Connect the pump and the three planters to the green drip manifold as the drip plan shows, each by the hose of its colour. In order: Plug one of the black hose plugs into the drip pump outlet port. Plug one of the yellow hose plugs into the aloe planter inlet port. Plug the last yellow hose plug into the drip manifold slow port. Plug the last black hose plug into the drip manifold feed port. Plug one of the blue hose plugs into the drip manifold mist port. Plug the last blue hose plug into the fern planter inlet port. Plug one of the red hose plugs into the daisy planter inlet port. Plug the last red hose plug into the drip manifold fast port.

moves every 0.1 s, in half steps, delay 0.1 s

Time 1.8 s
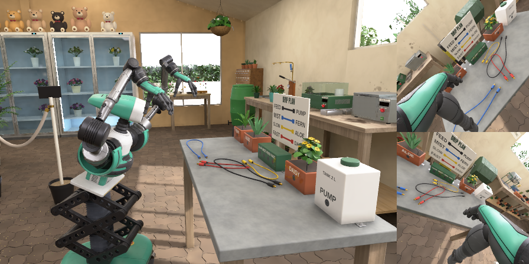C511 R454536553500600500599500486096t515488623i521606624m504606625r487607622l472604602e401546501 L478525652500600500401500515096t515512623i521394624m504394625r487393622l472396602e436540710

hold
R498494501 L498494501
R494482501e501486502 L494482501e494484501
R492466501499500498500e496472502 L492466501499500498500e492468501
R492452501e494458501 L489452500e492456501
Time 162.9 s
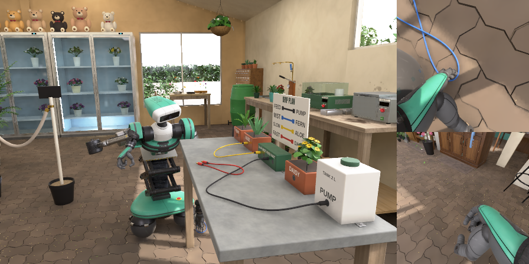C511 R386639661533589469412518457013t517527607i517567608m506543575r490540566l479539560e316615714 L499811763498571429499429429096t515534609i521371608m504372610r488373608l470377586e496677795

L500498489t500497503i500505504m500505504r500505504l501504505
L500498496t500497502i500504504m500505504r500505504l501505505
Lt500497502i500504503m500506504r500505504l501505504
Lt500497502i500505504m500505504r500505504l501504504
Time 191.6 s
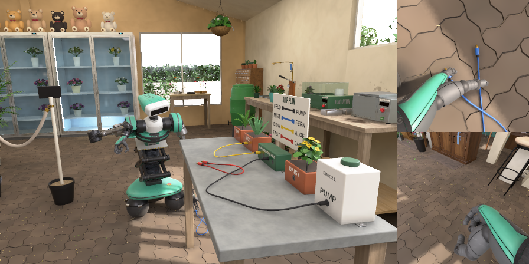C511 R358639742533589469412518456013t517527607i517567608m506543575r490540566l479539560e288615795 L491807852534562430494427432096t553505618i522368606m505368610r484364602l467378587e470676878

Lt453542494m498503497r504506502
Lt476518491r504505502
Lt491509492r504503501
Lt494505495l501500501
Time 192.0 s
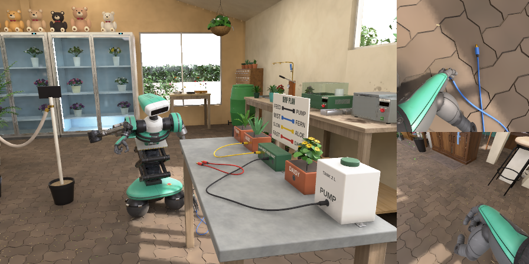C511 R358639742533589469412518456013t517527607i517567608m506543575r490540566l479539560e288615795 L491806852535562430494427432096t516535608i521370607m505371608r487370604l469375583e470676879

Lt498503497r503502501
Lm498499500r503501501l500499500
L500498500
L500490500m497498500
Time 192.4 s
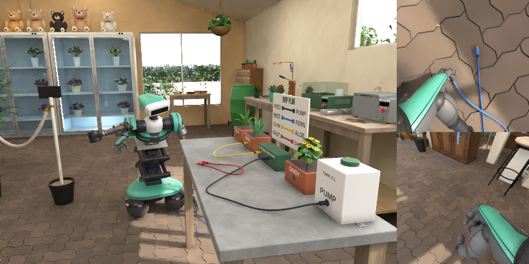C511 R358639742533589469412518456013t517527607i517567608m506543575r490540566l479539560e288615795 L491806852535562430495427432096t515536606i521370607m505371608r488371605l470376584e470676879

L502482499r502499500
L502476499m500499500r499498500
L499476494499502498500m501501500r498499499
L501482478499504498500
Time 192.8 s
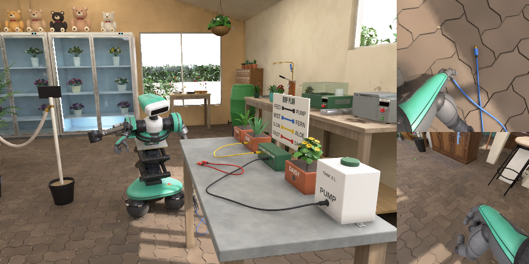C511 R358639742533589469412518456013t517527607i517567608m506543575r490540566l479539560e288615795 L491802852535562430494427432096t515536606i521370607m503369608r489369605l470376584e478673882

L502490460500506500500
L504494453500506500500
L503496451498506501500
L504496453498506501500
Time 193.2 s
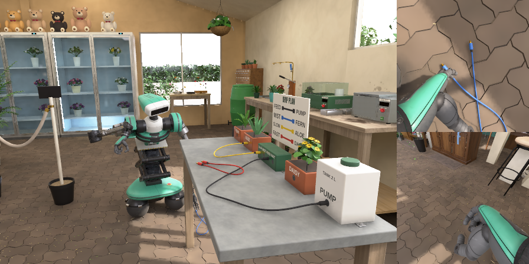C511 R358639742533589469412518456013t517527607i517567608m506543575r490540566l479539560e288615795 L491801841531562428491426433096t515536606i521370607m504370608r488370604l470376584e479673878

L502496458500506500500
L501498476
hold
hold
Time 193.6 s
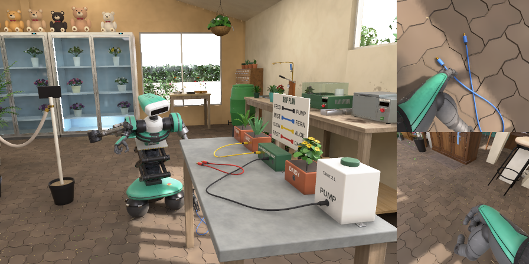C511 R358639742533589469412518456013t517527607i517567608m506543575r490540566l479539560e288615795 L491800837530562427489426433096t515536606i521370607m504370608r488370604l470376584e479673875

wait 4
L501500502
hold
hold
L500498500
Lt509495505i501499499m500499500
Lt539470511i502495497m500494501r499498500
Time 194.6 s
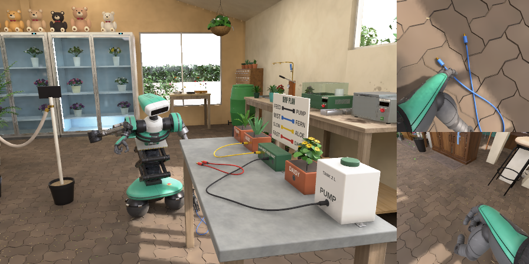C511 R358639742533589469412518456013t517527607i517567608m506543575r490540566l479539560e288615795 L491800837530562427489426433096t518535607i521370607m504370608r488370604l470376584e479673875

Lt562437502i504493495m501488500r498496500l497500499
Lt555409480i504492494m501484497r496490497l494499499
Lt515401462i504492493m501487496r496491496l492499499
Lt480424466i502494495m500491495r497492495l494501501
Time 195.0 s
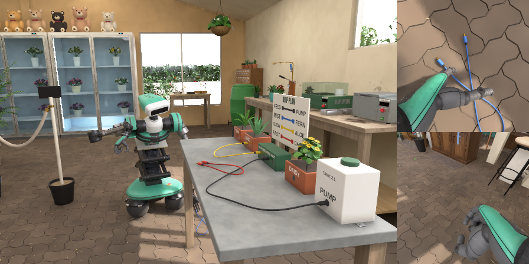C511 R358639742533589469412518456013t517527607i517567608m506543575r490540566l479539560e288615795 L491800837530562427489426433069t587440593i526359599m504351605r484359601l464376585e479673875

Lt474458480l496501500
Lt481484494
Lt490495500l499500500
L502500519490496498500t493497500l500501500
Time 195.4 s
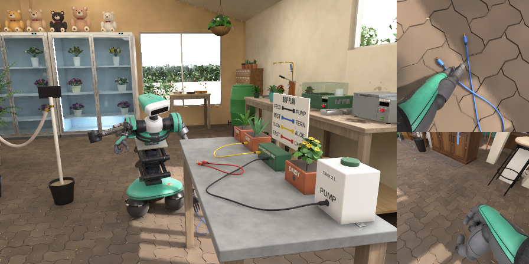C511 R358639742533589469412518456013t517527607i517567608m506543575r490540566l479539560e288615795 L491800837530562427489426433031t559398575i527356597m504347602r483355598l461379587e479673875

L501502543479490492500
L498506546479490492500l500498498
L497510528488494497500
L498512512
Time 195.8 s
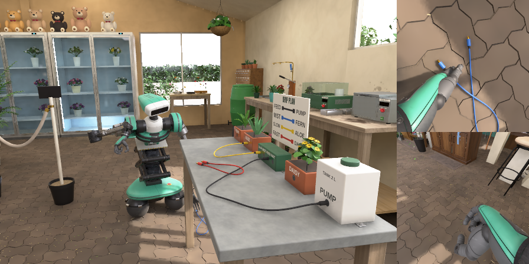C511 R358639742533589469412518456013t517527607i517567608m506543575r490540566l479539560e288615795 L492801844536551422490419442029t555396574i527356597m504347602r482355598l460377585e474675880

L499512507
L500510504
L500508504
L497506503
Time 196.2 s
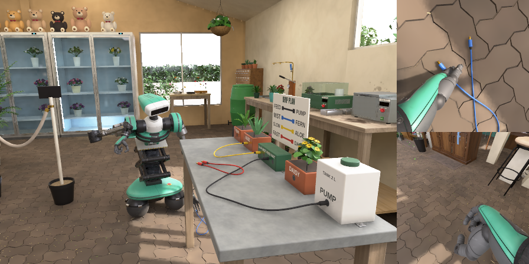C511 R358639742533589469412518456013t517527607i517567608m506543575r490540566l479539560e288615795 L492803845536551422490419442029t555396574i527356597m504347602r482355598l460377585e468677878

L500504504
hold
Lm500500501
L500500500
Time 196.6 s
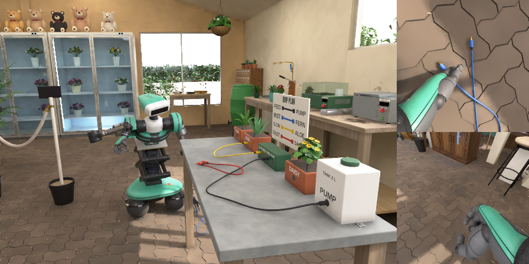C511 R358639742533589469412518456013t517527607i517567608m506543575r490540566l479539560e288615795 L491804846536552423490420441029t555396574i527356597m505348604r482355598l460377585e467677878

Lm499498498
Lm499498498
L500498500
L501498502500500500500
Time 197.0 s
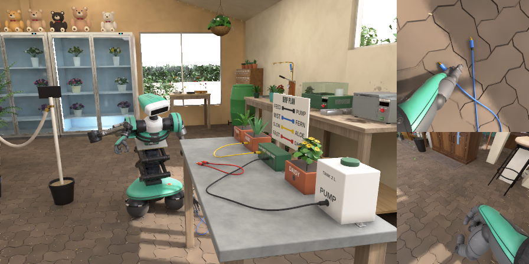C511 R357639742533589469412518456013t517527607i517567608m506543575r490540566l479539560e288615795 L491804846536553423490420441028t555396574i527356597m505349605r482355598l460377585e467677878

L499500507502500499500m498496495
L497502512504500500500m498496494
L493504518509500501500
L492506523513500501500
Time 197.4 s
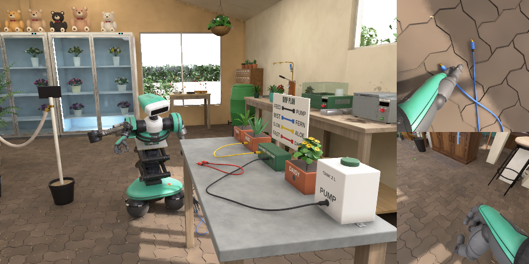C511 R358639742533589469412518456013t517527607i517567608m506543575r490540566l479539560e288616795 L491805849536557426491424436029t555396574i527356597m504347602r482355598l460377585e468677879

L491508525516500502500
L493510529519500503500r500499499
L494512531519500505500m500500501r500500499
L494512531522500506500m500501502
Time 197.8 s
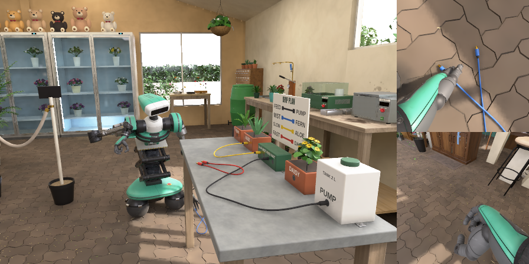C511 R358639742533589469412518456013t517527607i517567608m506543575r490540566l479539560e288615795 L489808855535567435492433427030t555396574i527356597m504345600r482356598l460377585e468677879

L494510533526502504500r500499499
L495508535530504504500m500501501r500499500
L495504539534504507500
L496500541536504508500
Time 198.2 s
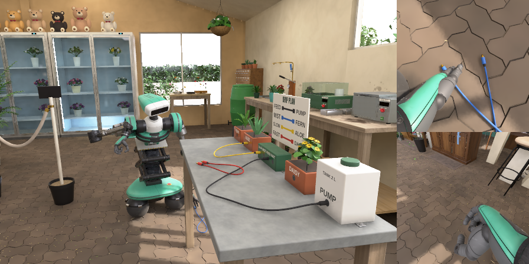C511 R358639742533589469412518456013t517527607i517567608m506543575r490540566l479539560e288615795 L488810863531579448492447415029t555396574i527356597m504347602r482355597l460377585e468677878

L496496545538506508500
L494490546540508507500
L498484546540508507500
L500480546539508505500
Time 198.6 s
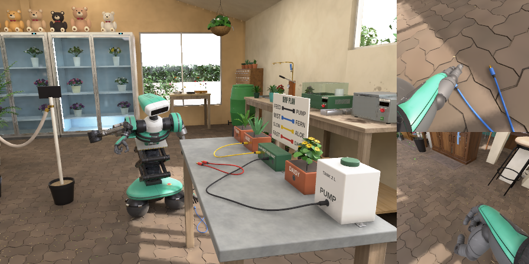C511 R358639742533589469412518456013t517527607i517567608m506543575r490540566l479539560e288615795 L487809873524592470490472405029t555396574i527356597m504347602r482355598l460377585e470676877

L504476546538506503500
L506472543538506501500
L509466542537504499500
L511462541536502498500
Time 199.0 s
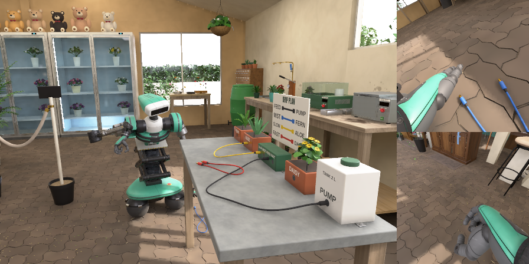C511 R358639742533589469412518456013t517527607i517567608m506543575r490540566l479539560e288615795 L488802884522597498486502401029t555396574i527356597m504347602r482355598l460377585e472675877

L514458542535500496500
L516456541534500494500e509496492
L517452539535502491500e509496490
L518448536535502489500
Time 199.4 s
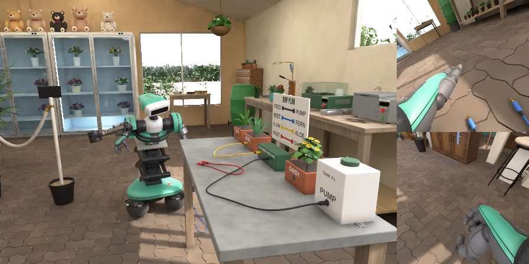C511 R358639742533589469412518456013t517527607i517567608m506543575r490540566l479539560e288615795 L491793894527594522485527405029t555396574i527356597m504347602r482355598l460377585e475674876

L517444534536502489500
L518442532536504487500
L517440530536506487500
L520440531534506488500
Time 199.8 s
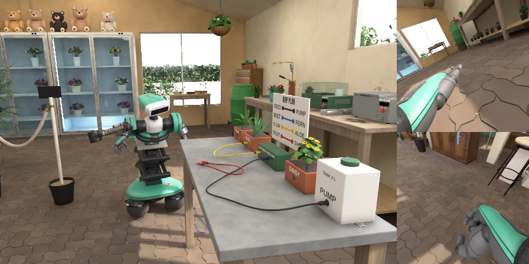C511 R358639742533589469412518456013t517527607i517567608m506543575r490540566l479539560e288616795 L494782900534585541486548414029t555396574i527356597m504347602r482355598l460377585e477674876

L523438527533506486500
L521436524535506485500
L519436518534508483500
L520438515530510485500
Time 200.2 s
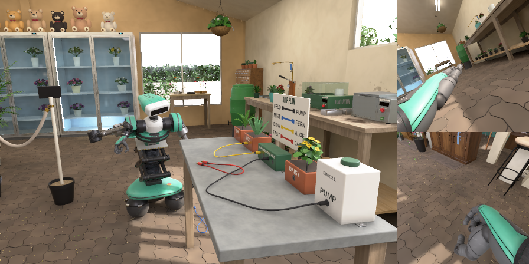C511 R358639742533589469412518456013t517527607i517567608m506543575r490540566l479539560e288616795 L499768906543569558487569429029t555396574i527356597m504347602r482355598l460377585e478673877

L519448514525508487500
L515458511521506489500
L509474507514504492500
L503488503
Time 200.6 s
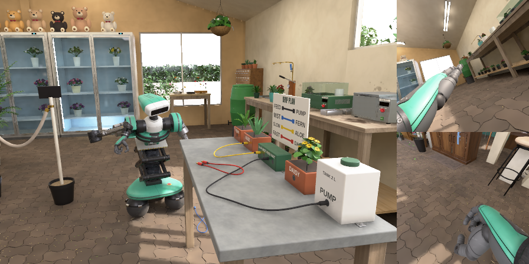C511 R358639742533589469412518456013t517527607i517567608m506543575r490540566l479539560e288616795 L502759908550556566490580440029t555396574i527356597m504347602r482355598l460377585e479673878

hold
hold
L499508483486500502500
L497514467469500504500
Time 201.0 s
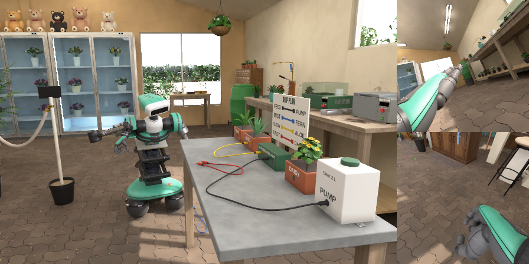C511 R358639742533589469412518456013t517527607i517567608m506543575r490540566l479539560e288616795 L502759907551558564489578438029t555396574i527356597m504347602r482355598l460377585e481672878

L497518458463498505500
L495518459463498505500
L497518458461498506500
L495518459462498508500
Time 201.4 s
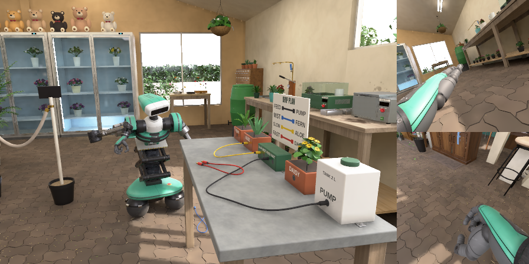C511 R358639742533589469412518456013t517527607i517567608m506543575r490540566l479539560e288615795 L501764898548575546488558419029t555396574i527356597m504347602r482355598l460377585e490667879

L496518460462498508500e532476504
L496518460463498505500e529478503
L496518460463498505500
L496520460464498507500
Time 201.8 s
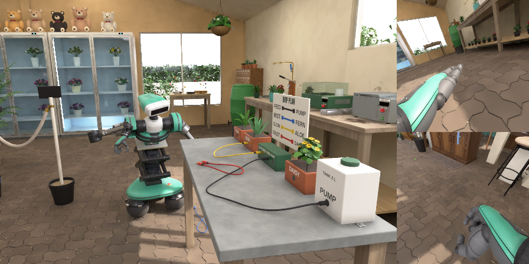C511 R358639742533589469412518456013t517527607i517567608m506543575r490540566l479539560e288616795 L500769887543587523487531406029t555396574i527356597m504347602r482355598l460377585e496662880

L498520460462498508500
L496520460462498508500
L493520459462500508500
L495520459464500507500
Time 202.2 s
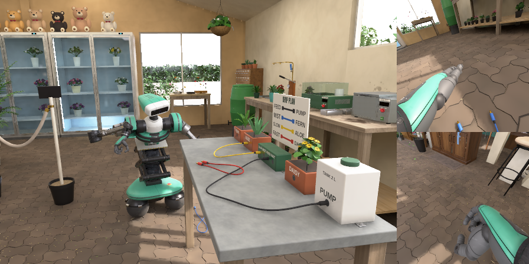C511 R358639742533589469412518456013t517527607i517567608m506543575r490540566l479539560e288616795 L499773879539592502487507401029t555396574i527356597m504347602r482355598l460377585e499659883

L496520460463498505500
L497520462463498505500
L496522460462498508500
L496522460462500508500
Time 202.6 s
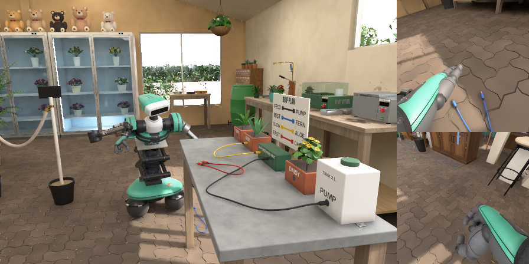C511 R358639742533589469412518456013t517527607i517567608m506543575r490540566l479539560e288616795 L498777870535591478489480403029t555396574i527356597m504347602r482355598l460377585e501657885

L496522460461500506500
L494522461463498505500
L496522460464498507500
L495524459462498508500
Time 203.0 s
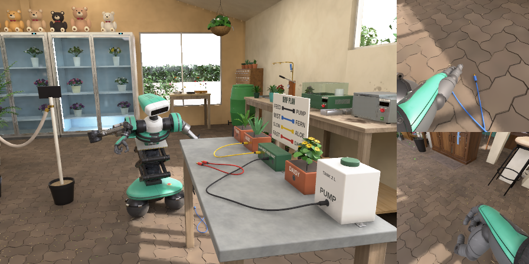C511 R358639742533589469412518456013t517527607i517567608m506543575r490540566l479539560e288616795 L497782860532583454492454411029t555396574i527356597m504347602r482355598l460377585e500657888

L496524460462500508500
L495524459463500505500
L496522460463498505500
L494522461466498506500
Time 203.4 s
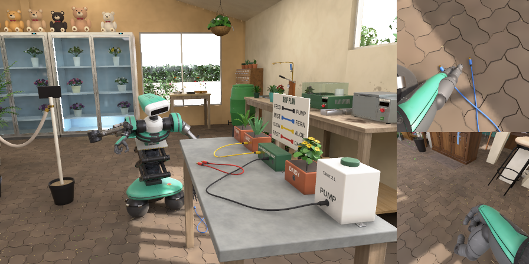C511 R358639742533589469412518456013t517527607i517567608m506543575r490540566l479539560e288616795 L496787850529569434495432427029t555396574i527356597m504347602r482355598l460377585e497661890

L498514479478500505500
hold
hold
hold
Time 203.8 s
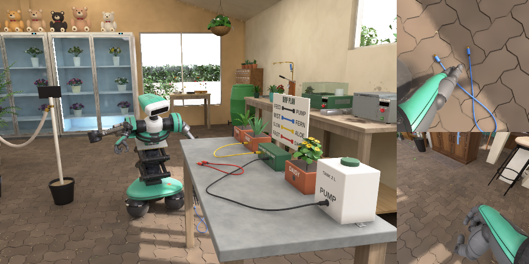C511 R358639742533589469412518456013t517527607i517567608m506543575r490540566l479539560e288616795 L495788847528563427497425434029t555396574i527356597m504347602r482355598l460377585e495662891

B499500500
B491503500
B477508500
L498498501 B465513500
B463513500
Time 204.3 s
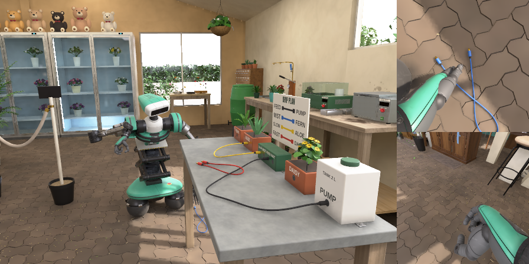C511 R357639748533589470412518456013t517527607i517567608m506543575r490540566l479539560e287616804 L495788854528563428497426433029t555396574i527356597m504347602r482355598l460377585e494662899

B472510500
B487505500
hold
hold
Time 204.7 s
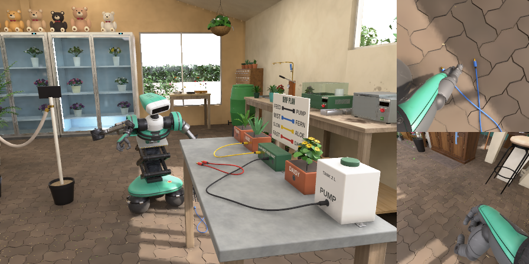C511 R357638759533589469412518456013t517527607i517567608m506543575r490540566l479539560e287616811 L495788864528563427497425434029t555396574i527356597m504347602r482355598l460377585e494662907

hold
hold
hold
hold
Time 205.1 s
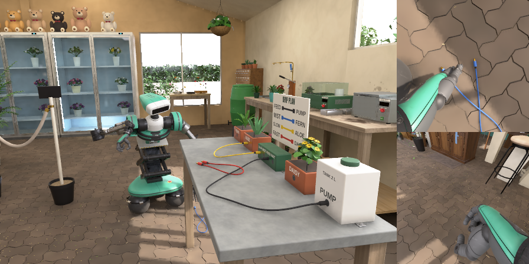C511 R357639759533589469412518456013t517527607i517567608m506543575r490540566l479539560e287616812 L495788864528563428497425434029t555396574i527356597m504347602r482355598l460377585e494662907

hold
hold
hold
Lt502502501i501500499
Lt507506504i504499498m501499498r499500499l499500500
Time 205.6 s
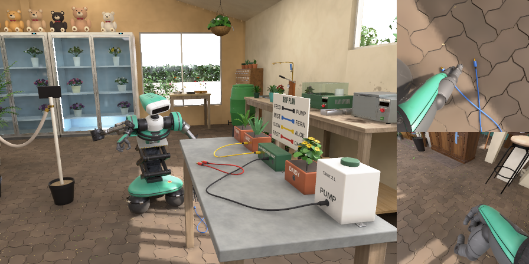C511 R357639759533589469412518456013t517527607i517567608m506543575r490540566l479539560e287616811 L495788864528563428497425434030t556397575i527357597m504347602r482355598l460377585e494662907

Lt510510508i506498497m501497497r497498497l496499498
Lt510511508i506498497m501497496r496497496l493499498
Lt507510508m501498498r496496495l492499497
Lt502505504
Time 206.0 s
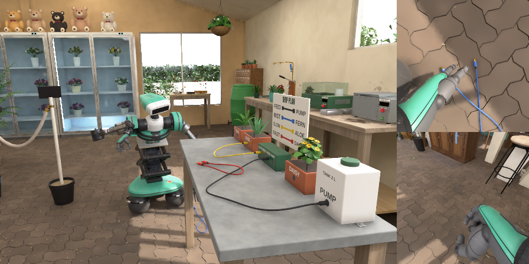C511 R357639759533589469412518456013t517527607i517567608m506543575r490540566l479539560e287616811 L495788864528563428497425434045t568410585i534354593m505344599r478353595l452376582e494662907

Lt500503503r499499498
Lt501502501
L499502498
L491516489501502497500r499497496
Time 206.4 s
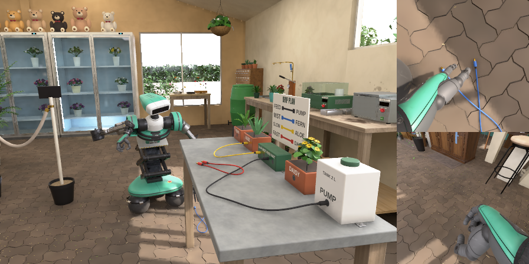C511 R357639759533589469412518456013t517527607i517567608m506543575r490540566l479539560e287616811 L495788864528563428497425434048t568412586i534354593m506343598r478355597l451376582e494662907

L484528478500502496500
L479536472501502493500r500498497
L482536473501502493500
L482536473501504493500
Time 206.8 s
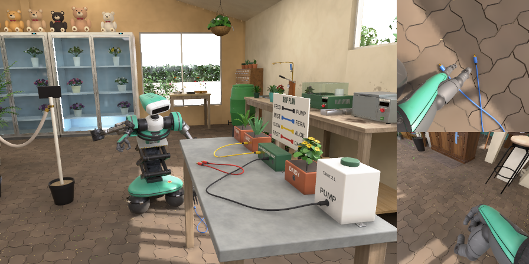C511 R357639759533589469412518456013t517527607i517567608m506543575r490540566l479539560e287616811 L491796858529562427492426433048t568412586i534354593m506343598r477352594l451376582e485669901

L483532477
L487518486501502497500
L496506495
hold
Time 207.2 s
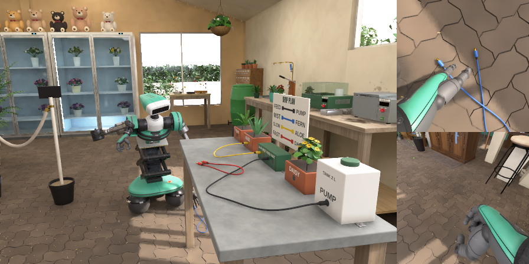C511 R357639759533589469412518456013t517527607i517567608m506543575r490540566l479539560e287616811 L489800855529562427489426433048t568412586i534354593m506343598r477352593l451376582e479673897

hold
L494502516504500498500
L488506533507500497500
L488510542
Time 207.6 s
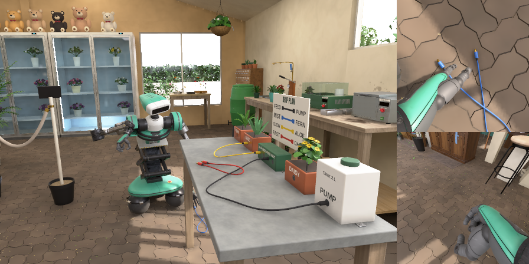C511 R357639759533589469412518456013t517527607i517567608m506543575r490540566l479539560e287616811 L488800859530563429489428431048t568412586i534354593m506343598r477352593l451376582e478673898

L492510538
L497510528
L497512519
L499512509
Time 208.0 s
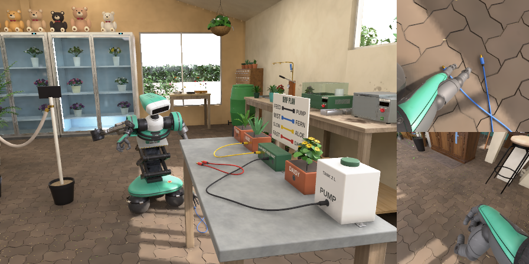C511 R357639759533589469412518456013t517527607i517567608m506543575r490540566l479539560e287616811 L487803865530564429488429431048t568412586i534354593m506343598r477352593l451376582e475674899

L499514503
L500512500
L499512498
L500508500
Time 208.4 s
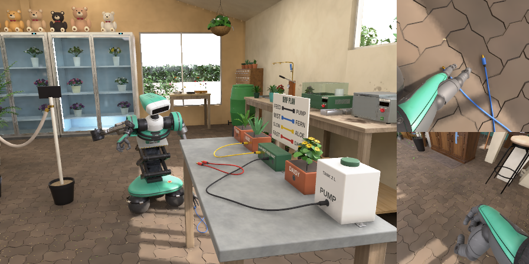C511 R357639759533589469412518456013t517527607i517567608m506543575r490540566l479539560e287616811 L487806865530564429488429431048t568412586i534354593m506343598r477352593l451376582e470676897

L499506498
L500504500
L500504500
L501502502
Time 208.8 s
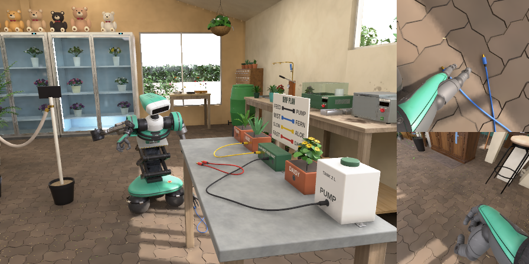C511 R357639759533589469412518456013t517527607i517567608m506543575r490540566l479539560e287616811 L487807865530564429488429431048t568412586i534354593m506343598r477352593l451376582e468677896

hold
hold
hold
hold
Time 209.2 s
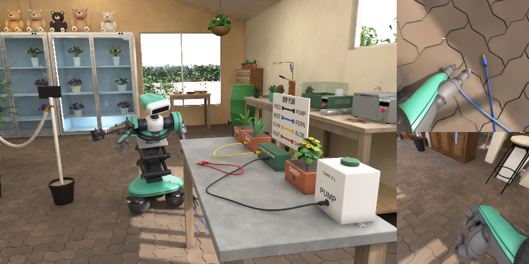C511 R357639759533589469412518456013t517527607i517567608m506543575r490540566l479539560e287616811 L487807865530564429488429431048t568412586i534354593m506343598r477352593l451376582e467677895

Lt498496496i498500501
Lt495491492i495501503m499502502r501501501l501500500
Lt494489490i494502504m499503503r503502503l505500501
Lt491490493i495501502m499503503r504502503l507500501
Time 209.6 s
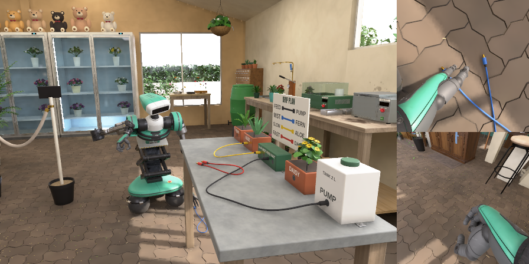C511 R357639759533589469412518456013t517527607i517567608m506543575r490540566l479539560e287616811 L487807865530564429488429431036t563402577i529356596m505346601r479354595l455378585e467677895

Lt492494497i497500499r503502503l506499500
Lt494496499r503501502l504499499
Lm498500501r503501501l501498498
Lt498499500i500499498r504501501
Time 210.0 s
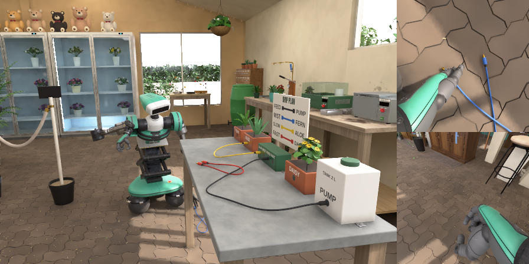C511 R357639759533589469412518456013t517527607i517567608m506543575r490540566l479539560e287616811 L487807865530564429488429431030t556397575i526357598m506346602r481355597l460378587e467677895

Lt499499499i500499498l500498497
L500502500l500498498
L499502498501502497500m497500500
L497502497r504500500l500499499
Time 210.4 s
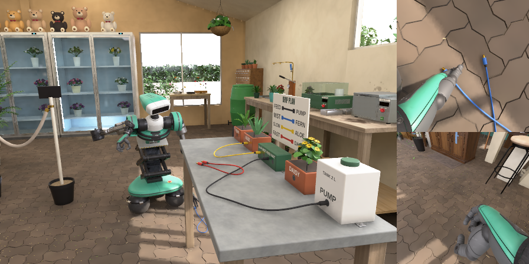C511 R357639759533589469412518456013t517527607i517567608m506543575r490540566l479539560e287616811 L487807865530564429488429431029t556396575i526359600m506346602r481355597l460377585e466677895

L499502498501500497500m496500500l500499498
L500500500499500498500r504501501
Lm496500499
Lm495500499l500499499
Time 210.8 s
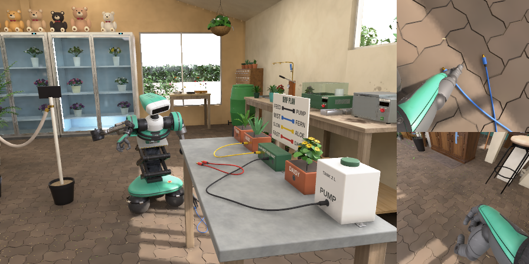C511 R357639759533589469412518456013t517527607i517567608m506543575r490540566l479539560e287616811 L486807865531564430487430430029t556396575i526359600m506346602r482355597l461378586e465678894

Lm495500498
hold
Lm495499497l499499498
Lm494499497r504500500
